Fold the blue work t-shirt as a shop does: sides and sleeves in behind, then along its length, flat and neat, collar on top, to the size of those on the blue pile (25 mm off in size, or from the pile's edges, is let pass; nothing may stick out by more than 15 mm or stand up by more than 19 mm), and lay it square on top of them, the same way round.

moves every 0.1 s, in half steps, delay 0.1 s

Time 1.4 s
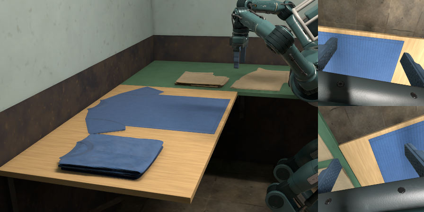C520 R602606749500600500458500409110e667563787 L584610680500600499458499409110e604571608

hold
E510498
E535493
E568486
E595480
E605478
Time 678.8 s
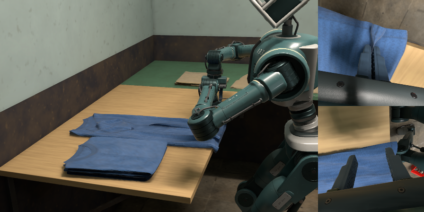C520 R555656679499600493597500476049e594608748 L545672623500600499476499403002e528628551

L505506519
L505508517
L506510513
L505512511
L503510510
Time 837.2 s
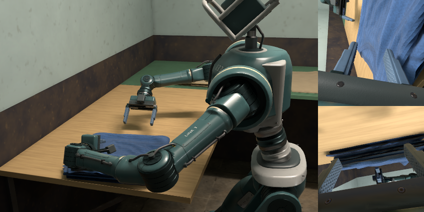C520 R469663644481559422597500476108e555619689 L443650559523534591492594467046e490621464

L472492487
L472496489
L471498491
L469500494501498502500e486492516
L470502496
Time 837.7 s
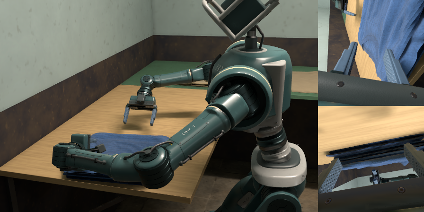C520 R469663644480559422597500476108e555619689 L436648556524534591492594467046e488621467

L469504494
L470504496
L470506498
L473506501
L477506500
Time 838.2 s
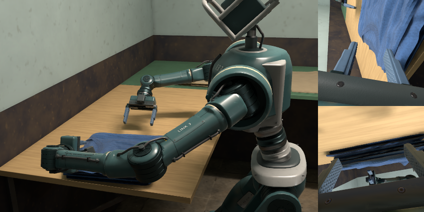C520 R469663644481559422597500476108e555619689 L428649555523534591492594467046e484620474

L484506500
L490506501
hold
hold
hold
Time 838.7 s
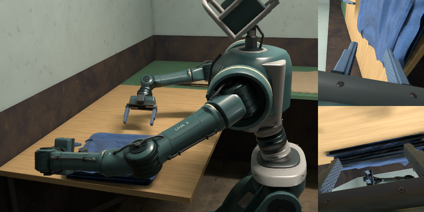C520 R469663644481559422597500476108e555619689 L424651555523534591492594467046e481620478

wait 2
L498502501
L496504501
L497508503
L499510504
L499510502
L497510503
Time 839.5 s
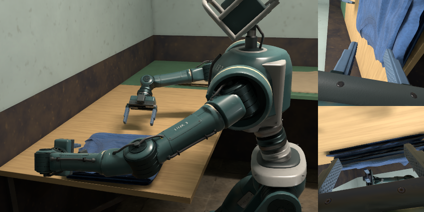C520 R469663644481559422597500476108e555619689 L424652555523534591492594467046e481620480

L497512505
L497512505
L499510502
L499510502
L499512504
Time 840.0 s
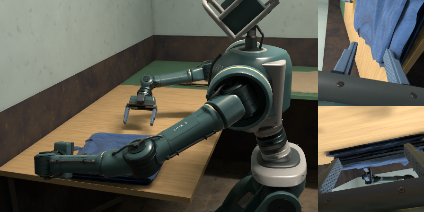C520 R469663644481559422597500476108e555619689 L423655556523534591492594467046e480621482

L499512504
L501512504
L501510504
L501508502
hold
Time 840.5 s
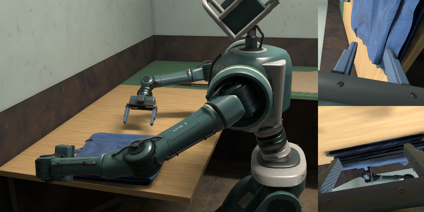C520 R469663644481559422597500476108e555619689 L423658557523534591492594467046e480623484

hold
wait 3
L501500502
L501500504
L502500506
L502502508
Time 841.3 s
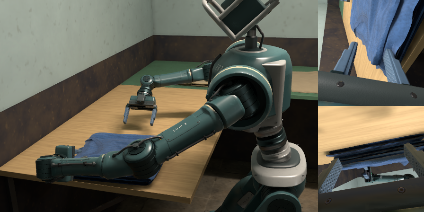C520 R469663644481559422597500476108e555619689 L423658558522534591492594467046e480623484

L503502510
L503500510
L503500510
L503502510
L503502510
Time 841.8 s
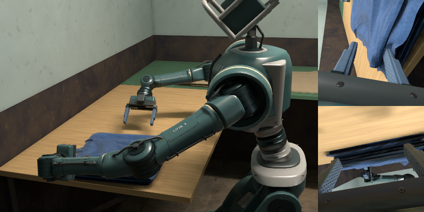C520 R469663644481559422597500476108e555619689 L424659560523534591492594467046e480624484

L503500510499500498500
L503500510
L503502510
L502502508
L502502508
